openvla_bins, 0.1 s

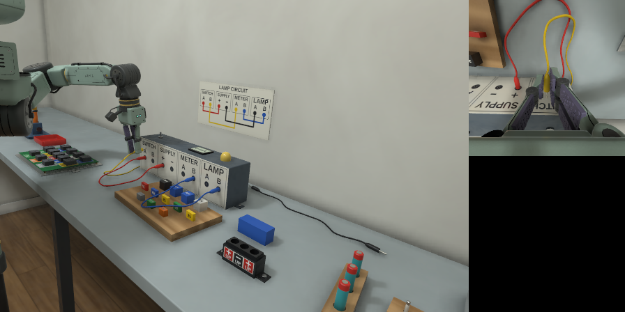R -340 -27 1022, 1 93 38, -77 -23 59, 10. Base. Camera 392, 9 -96 -27

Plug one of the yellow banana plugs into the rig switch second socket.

130 136 129 124 128 133 1 128 128 128
